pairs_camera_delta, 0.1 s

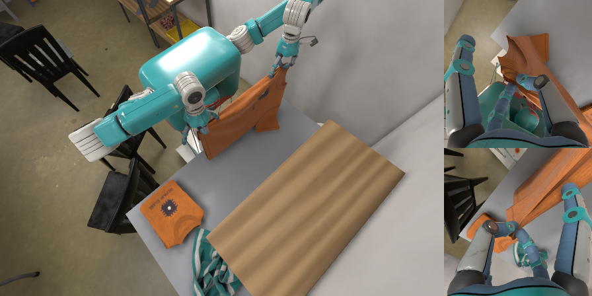R -75 -66 759, 6 43 90, 66 66 -36, 0, tips 0 -8 121, 76 0 122, 0 4 119, -76 0 122. L 250 -334 860, 7 43 90, 67 65 -36, 2, tips 0 6 123, 76 0 122, 0 -10 123, -76 0 122. Base. Camera 949, -7 -42 -90

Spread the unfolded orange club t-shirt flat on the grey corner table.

R: position x=-12 y=-22 z=-19 rotation rx=+0.1 ry=-0.1 rz=+0.0 thumb thumb_x=+0 thumb_y=+25 thumb_z=-19 index index_x=+0 index_y=+0 index_z=+0 middle middle_x=+0 middle_y=-29 middle_z=-27 ring ring_x=+0 ring_y=+0 ring_z=+0 | L: position x=-12 y=-21 z=-20 rotation rx=-0.2 ry=-0.4 rz=+0.2 grip=-2 thumb thumb_x=+0 thumb_y=-29 thumb_z=-24 index index_x=+0 index_y=+0 index_z=+0 middle middle_x=+0 middle_y=+37 middle_z=-35 ring ring_x=+0 ring_y=+0 ring_z=+0 | base forward=+0 left=+0 turn_left=+0.0
